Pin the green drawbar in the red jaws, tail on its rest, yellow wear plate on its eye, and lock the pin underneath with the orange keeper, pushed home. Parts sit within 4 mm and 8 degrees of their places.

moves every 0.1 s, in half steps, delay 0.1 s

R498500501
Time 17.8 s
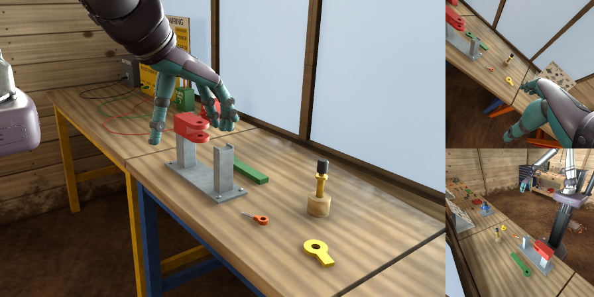C522 R485551396500600500579500561096t515488623i521606624m504606625r487607622l472604602e404441400

B503502500
B513507500
B526514500
B538520500
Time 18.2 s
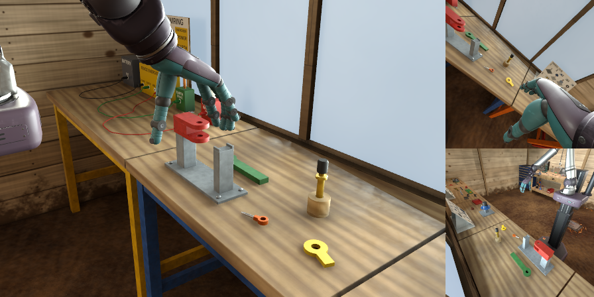C522 R486551398500600501579500561096t515488623i521606624m504606625r487607622l472604602e405441402

B547526500
B553529500
B556531500
B555530501
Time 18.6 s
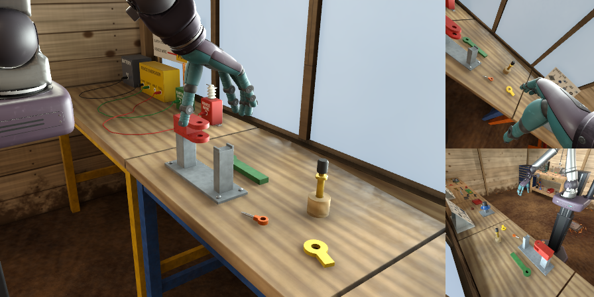C522 R496551420500600500579500561096t515488623i521606624m504606625r487607622l472604602e413441421

B551528501
B544524500
R498498497 B534518500
B522512500
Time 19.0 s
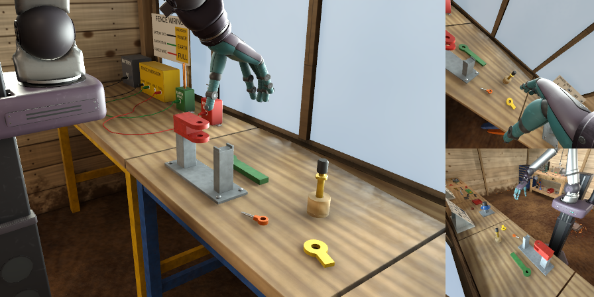C522 R505551442500600500579500561096t515488623i521606624m504606625r487607622l472604602e423441443

hold
hold
hold
hold
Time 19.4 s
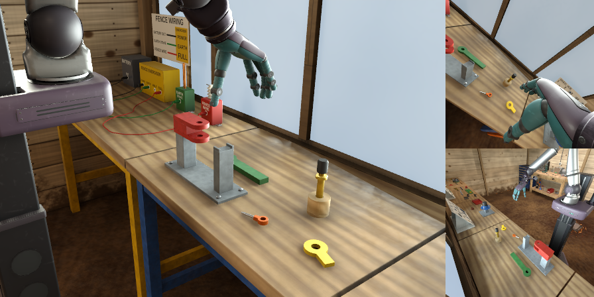C522 R506551445500600500579500561096t515488623i521606624m504606625r487607622l472604602e425441449

hold
hold
hold
hold
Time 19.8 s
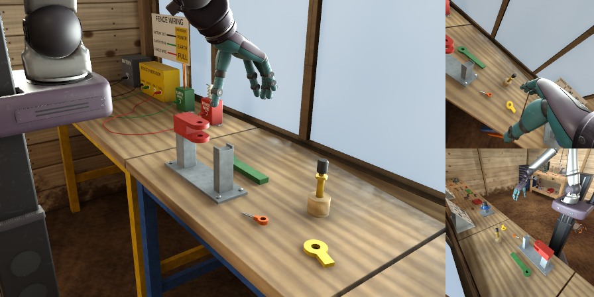C522 R507551445500600500579500562096t515488623i521606624m504606625r487607622l472604602e426441449

hold
R498502501
R498514501e500514500
R498530501e500532500
R498550501e502548499
